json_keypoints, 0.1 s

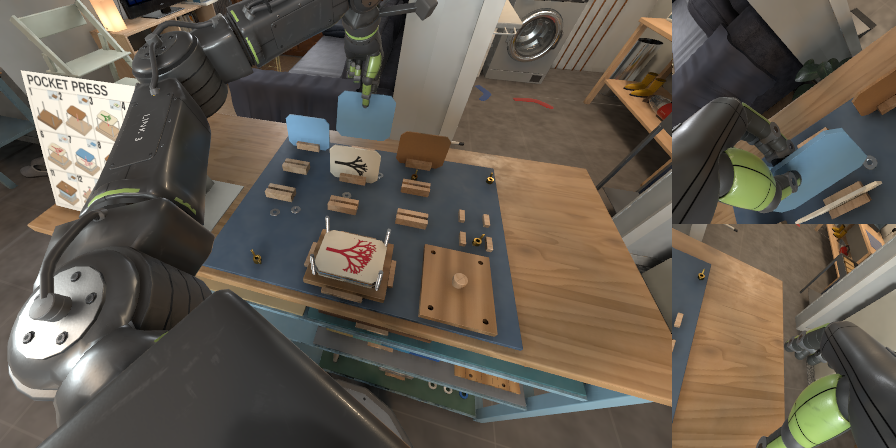R 457 -158 296, 0 0 -100, 100 0 0, 96, tips 15 -12 123, 21 106 124, 4 106 125, -13 107 122, -28 104 102. L 590 352 209, -15 -6 -99, -91 -37 16, 0, tips 15 -38 124, 23 -54 125, 7 -52 125, -10 -41 58, -21 -41 53. Base. Head 38 50. Camera 83 47 484, 50 39 -77, 61 -79 0
{"right": {"points": [457.1, -158.2, 416.4, 398.9, -158.2, 296.5, 514.9, -158.3, 296.3], "thumb": [14.9, -12.0, 123.1], "index": [21.1, 105.6, 124.2], "middle": [3.9, 106.3, 125.3], "ring": [-12.5, 106.7, 121.6], "little": [-28.1, 104.4, 102.2]}, "left": {"points": [607.6, 358.3, 328.0, 580.8, 347.9, 211.1, 599.4, 355.5, 207.9], "thumb": [15.5, -37.7, 123.7], "index": [22.8, -53.6, 125.2], "middle": [7.0, -52.4, 125.1], "ring": [-9.6, -40.8, 57.7], "little": [-21.4, -40.5, 52.7]}, "base": [0.0, 0.0, 0.000], "head": [0.657, 0.877]}

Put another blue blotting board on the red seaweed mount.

{"right": {"points": [457.4, -158.1, 415.9, 399.1, -158.1, 296.1, 515.1, -158.1, 295.8]}, "left": {"points": [574.1, 335.5, 322.9, 533.9, 319.7, 210.5, 551.7, 326.9, 204.9], "thumb": [16.3, -50.7, 119.4], "index": [21.6, -47.5, 123.0], "middle": [6.0, -46.0, 122.1], "ring": [-10.6, -41.7, 56.0], "little": [-21.4, -41.4, 50.9]}, "base": [0.1, -0.1, 0.000]}
